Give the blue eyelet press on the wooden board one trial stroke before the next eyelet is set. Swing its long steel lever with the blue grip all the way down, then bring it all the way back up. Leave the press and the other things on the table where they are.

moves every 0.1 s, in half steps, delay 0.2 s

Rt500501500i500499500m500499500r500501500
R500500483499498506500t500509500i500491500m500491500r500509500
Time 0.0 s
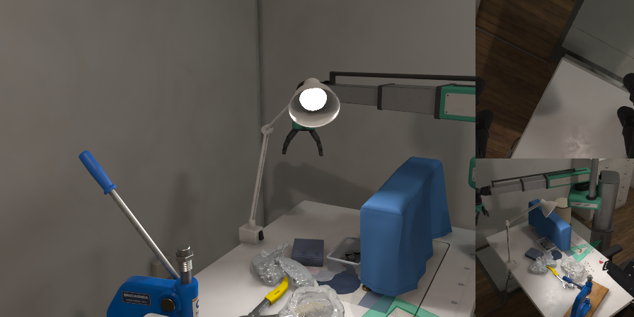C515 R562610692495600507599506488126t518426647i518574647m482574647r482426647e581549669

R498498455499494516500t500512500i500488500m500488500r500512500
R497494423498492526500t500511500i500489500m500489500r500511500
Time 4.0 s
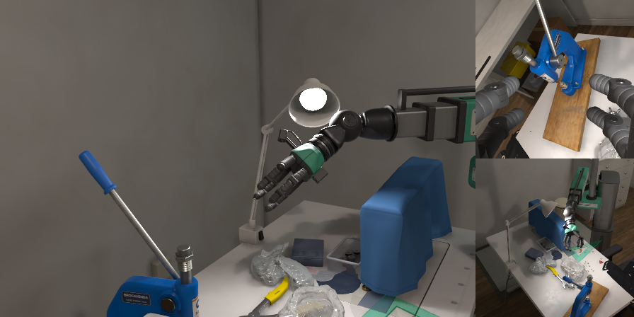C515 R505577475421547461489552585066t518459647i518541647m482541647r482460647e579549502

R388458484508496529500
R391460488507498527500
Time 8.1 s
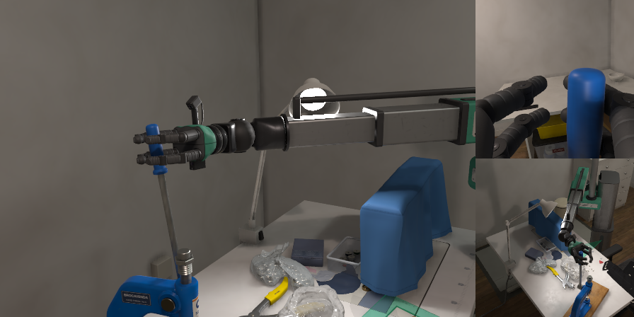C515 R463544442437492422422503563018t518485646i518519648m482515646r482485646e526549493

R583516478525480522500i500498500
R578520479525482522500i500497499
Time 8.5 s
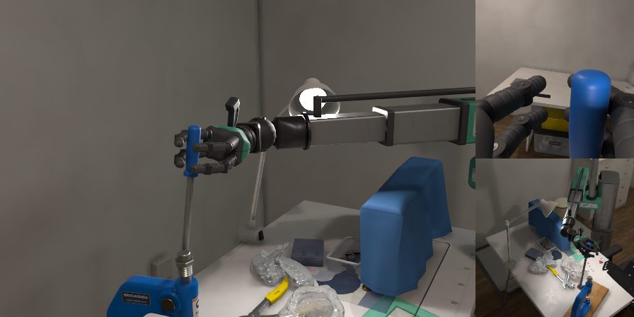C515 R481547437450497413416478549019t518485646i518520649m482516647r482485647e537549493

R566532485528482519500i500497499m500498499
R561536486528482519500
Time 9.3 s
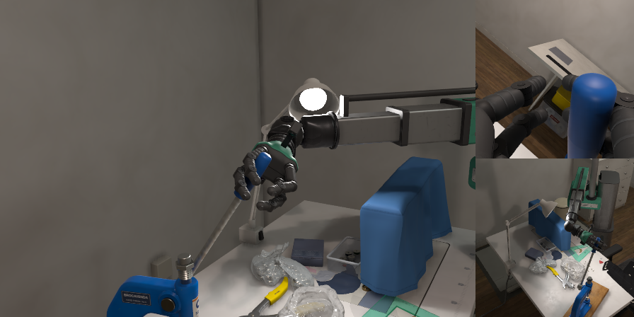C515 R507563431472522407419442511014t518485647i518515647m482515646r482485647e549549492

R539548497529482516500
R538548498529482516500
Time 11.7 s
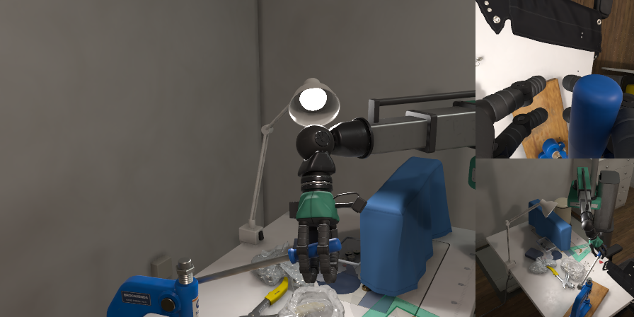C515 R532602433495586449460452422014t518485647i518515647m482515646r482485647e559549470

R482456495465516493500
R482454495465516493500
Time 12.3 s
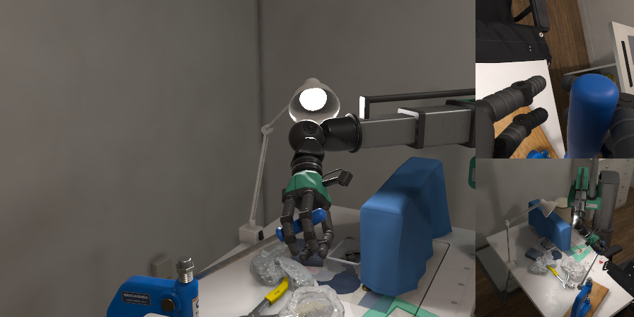C515 R526587430489563423442433454012t518485647i518513646m482515646r482485647e557549482

R470452499469520488500
R467454501470518485500
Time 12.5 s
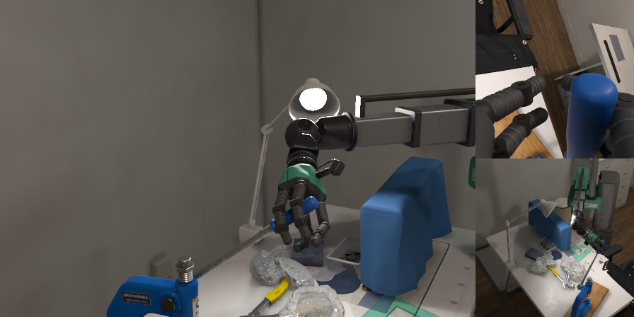C515 R522580430485552416435431469013t518485647i518514647m482515646r482485647e555549487

R465452503470518485500
R462452505470518485500
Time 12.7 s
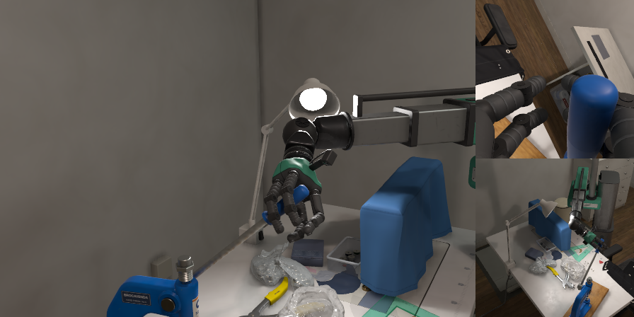C515 R518575430482543411429432482014t518485647i518514647m482515646r482485647e554549489

R461452503471518484500m500499500
R456454507471518484500
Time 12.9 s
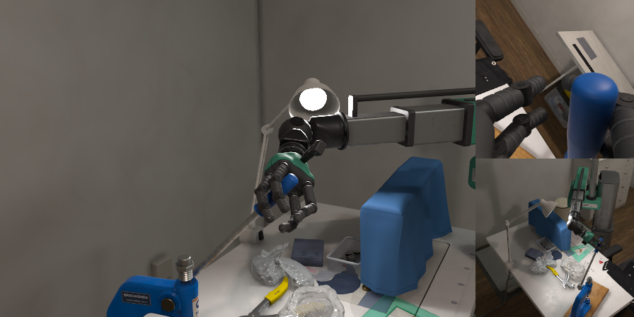C515 R514570430478534409424435494014t518485647i518515647m482516646r482485647e552549491

R454456508471518484500
R450456509473518482500
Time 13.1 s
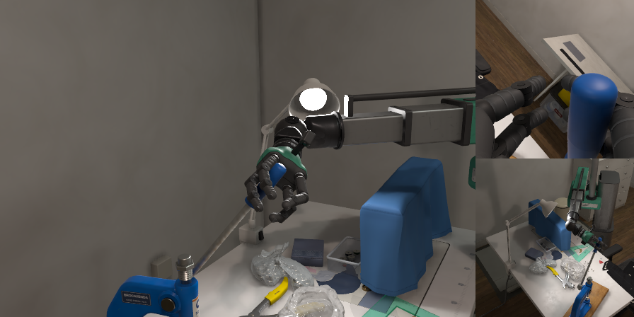C515 R509565431474526407420441506014t518485647i518515647m482515647r482485647e550549492

R448458510472518481500
R446458511472518481500
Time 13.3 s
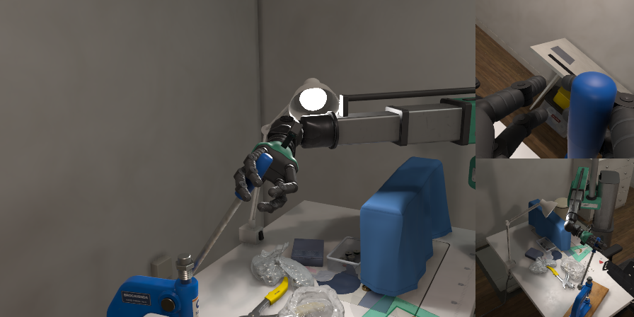C515 R505561432470520407417446515014t518485647i518515647m482515647r482485647e548549492

R443460513473520482500
R439464514473520482500
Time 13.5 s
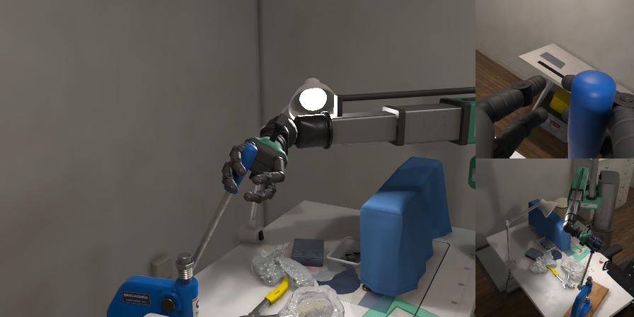C515 R497555433464510407415457529014t518485647i518515647m482515647r482485647e544549493

R434466515472518481500
R429470518473518480500
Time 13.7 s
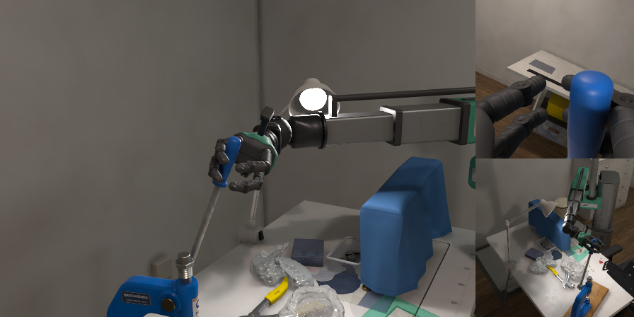C515 R490551435457504410414466539014t518485647i518515647m482515647r482485647e541549494

R425474519473518480500
R422478521475520478500
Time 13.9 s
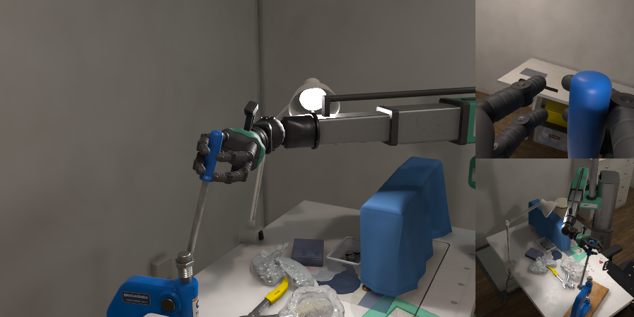C515 R482548437452498413415477548014t518485647i518515647m482515647r482485647e536549494

R418482523476520480500
R416488523478520479500
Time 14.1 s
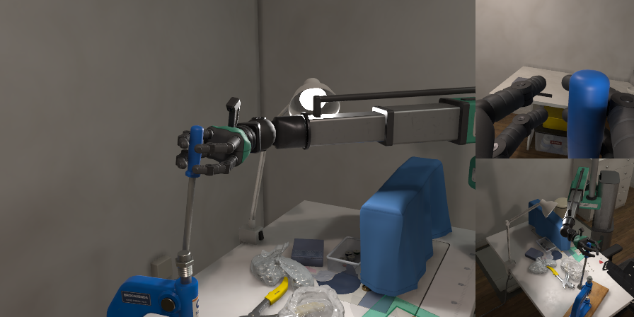C515 R475546438447495415416486553014t518485647i518515647m482515647r482485647e534549494

R411494523478520476500i500501500
R410502525480522475500
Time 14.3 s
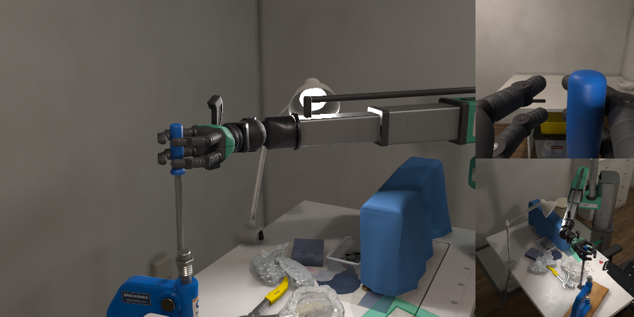C515 R466544441440492420420498560014t518485647i518515647m482515647r482485647e529549493

R409510527482522474500
R411518526485520472500i500499500
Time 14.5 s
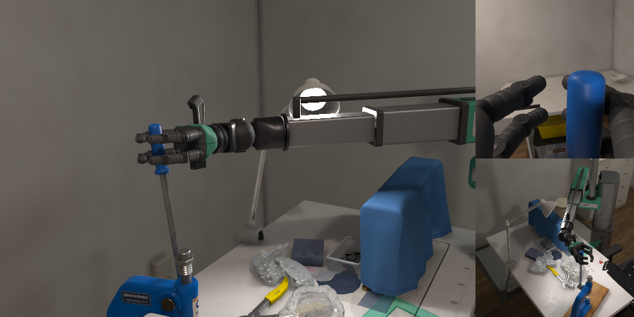C515 R456544444434492425425511565015t518485647i518516647m482515647r482485647e523549493

R410526525488522472500
R412534525491522470500i500498499
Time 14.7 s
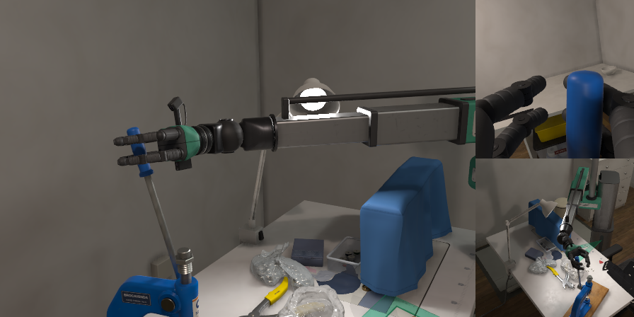C515 R443546448426495433434526571016t518485647i518516647m482515647r482485647e513549492

R417540524494520470500
R432540526499518474500i500498499
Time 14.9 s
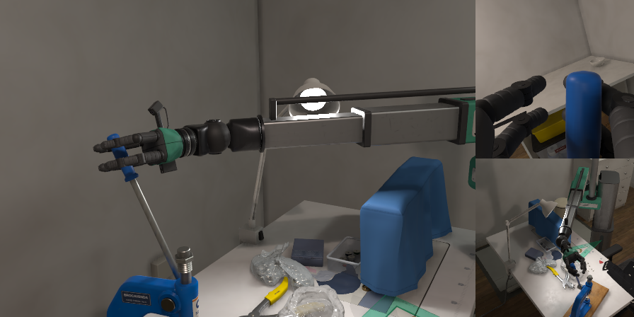C515 R433550451421501439443535574015t518485647i518516647m482515647r482485647e506549491

R448536524502516479500
R470528524505510487500
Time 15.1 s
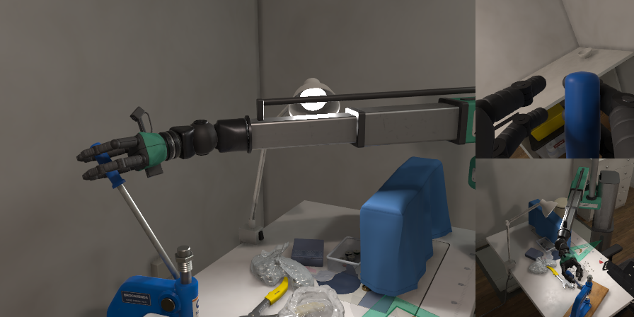C515 R425554454417508444452542577015t518485647i518515646m482515647r482485647e500549491

R485520523507506493500i500498500
R493512515505504497500i500500501
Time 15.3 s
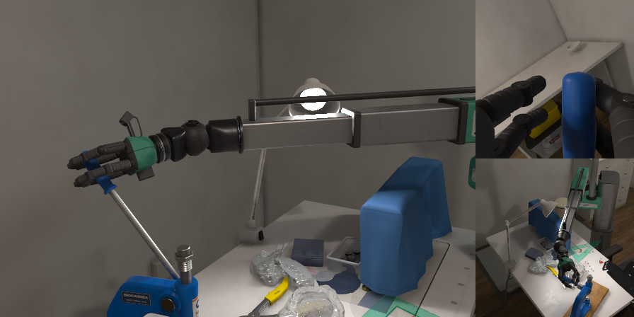C515 R421557456416513448457543579014t518485647i518515646m482515647r482485647e497549491

R498504504
Ri500501500
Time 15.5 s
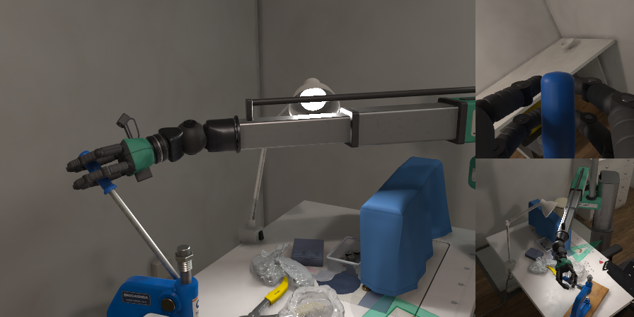C515 R420558458415516449459542581013t518485647i518514646m482515647r482485647e496549492

hold
Rt500496500i500504500m500505500r500496500
R503500500t500488500i500513500m500513500r500488500
R507500503t500480500i500520500m500521500r500480500
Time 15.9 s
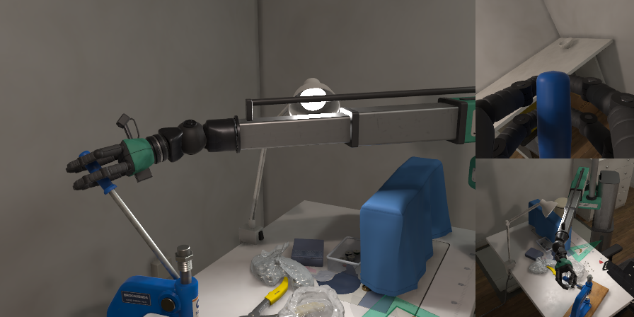C515 R420559458415516449460542581014t518485647i518515647m482515647r482485647e497549492

R513502505502502499500t500475500i500526500m500525500r500474500
R519502509503504500500t500479500i500522500m500522500r500477500
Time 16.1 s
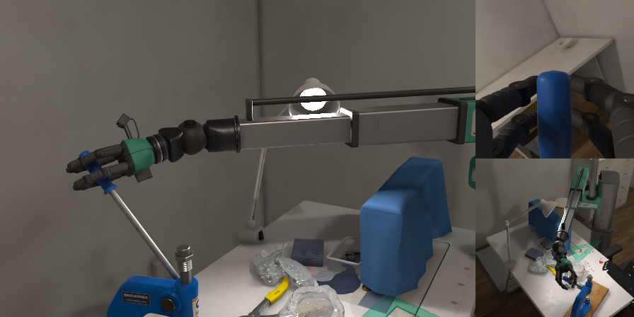C515 R420559458415516449460542581029t518477647i518522647m482522647r482478647e497549492

R528500512503506500500
R536502516503506500500
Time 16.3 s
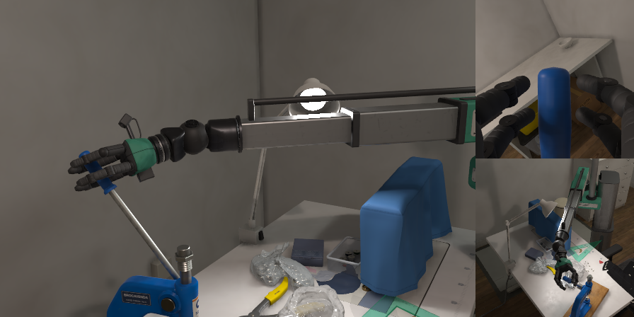C515 R422559459415516450460542582060t518461647i518537647m482537647r482463647e500549493

R547502518503506500500
R554502521504508499500
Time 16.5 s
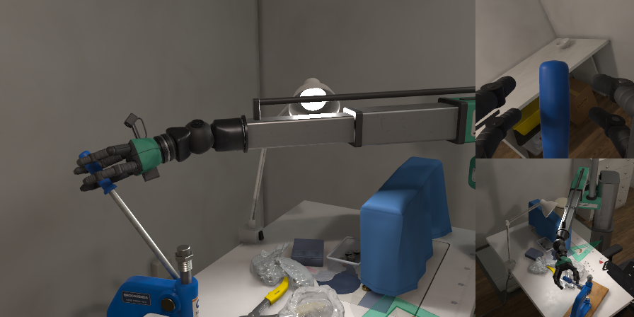C515 R424559460414516452462541583075t518454647i518545647m482545647r482455647e502549493

R562504522504508499500
R571504521504508499500
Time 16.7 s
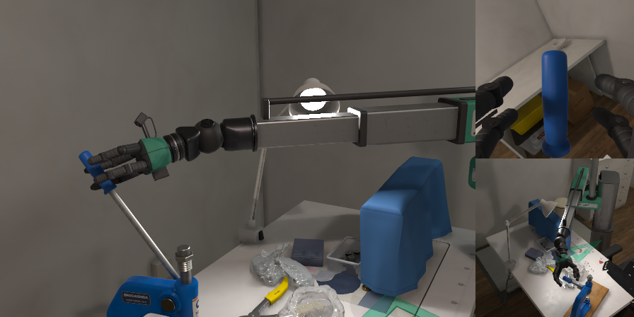C515 R431559463412517455464540584078t518453647i518547647m482547647r482452647e511549494

R581504524504508499500
R584504522504506499500
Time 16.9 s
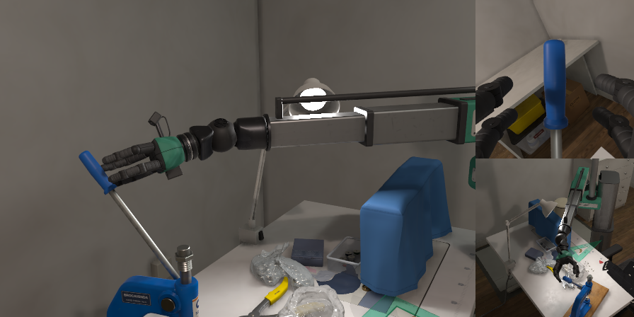C515 R436560465411517457466539586078t518453647i518547647m482547647r482452647e515549494

R569502518504506499500
R548502513
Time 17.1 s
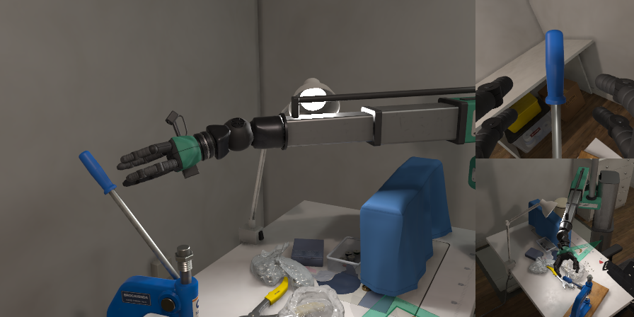C515 R445560468410518460469537587078t518453647i518547647m482547647r482452647e525549495

R523502505
hold
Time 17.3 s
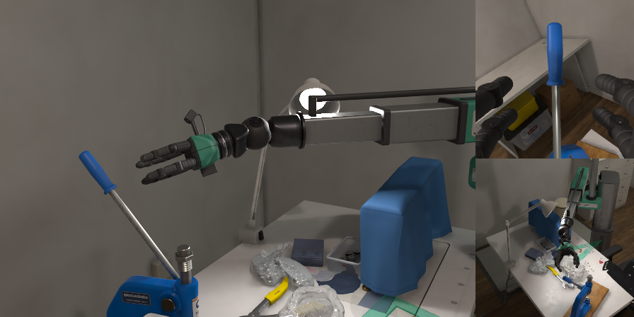C515 R454560470409518463471536589078t518453647i518547647m482547647r482452647e536549496

hold
hold
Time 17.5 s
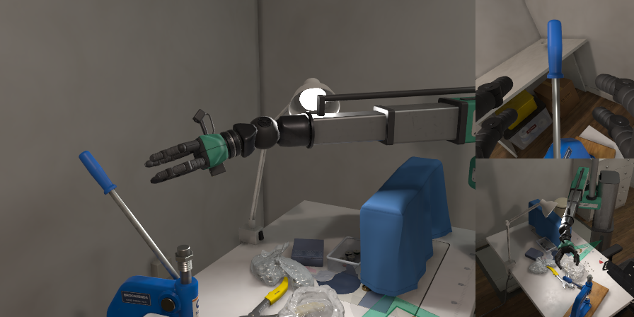C515 R456560471409519463471536589078t518453647i518547647m482547647r482452647e537549496

hold
hold
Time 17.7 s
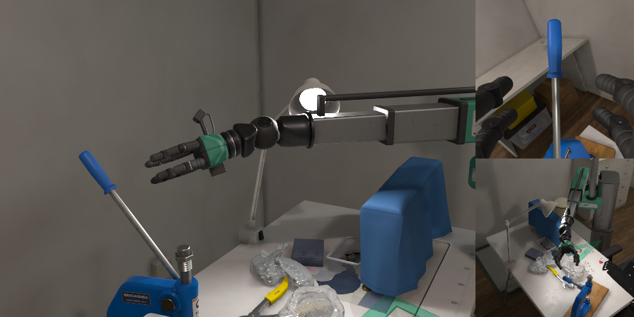C515 R456561470409519463471536589078t518453647i518547647m482547647r482452647e536549496

hold
hold
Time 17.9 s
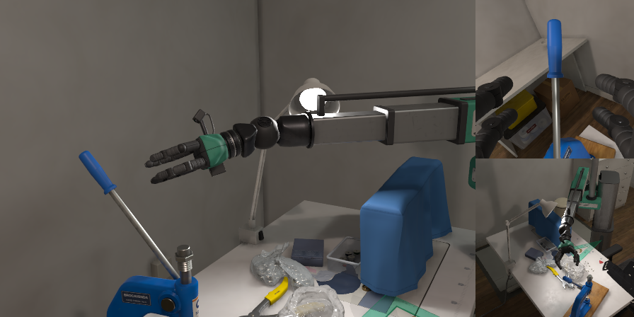C515 R456560470409519463471536589078t518453647i518547647m482547647r482452647e536549496

hold
hold
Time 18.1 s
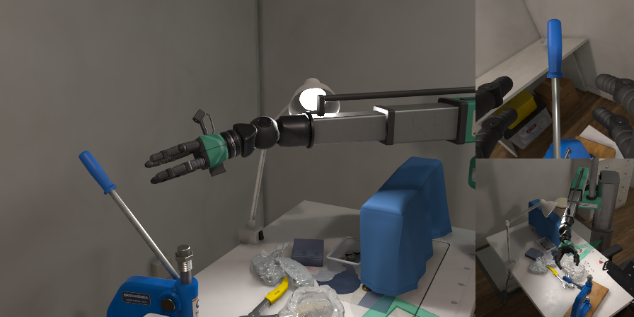C515 R456561470409519463471536589078t518453647i518547647m482547647r482452647e536549496

hold
hold
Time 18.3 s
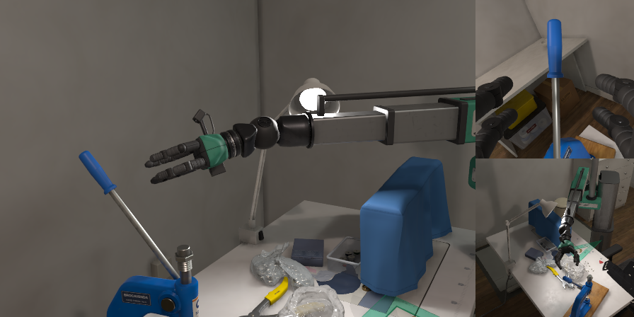C515 R456561470409519463471536589078t518453647i518547647m482547647r482452647e536549496

done
